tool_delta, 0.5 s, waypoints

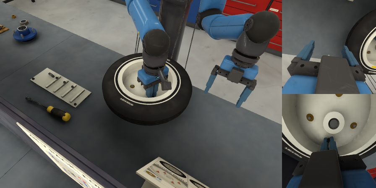R 53 526 436, 0 100 0, 84 0 55, 9. L 280 455 374, -13 97 -21, -85 0 53, 94. Base. Camera 638, 2 77 64, 100 -3 0

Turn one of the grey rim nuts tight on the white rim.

R501500500500500498511 L500500500500500500501 B500500500
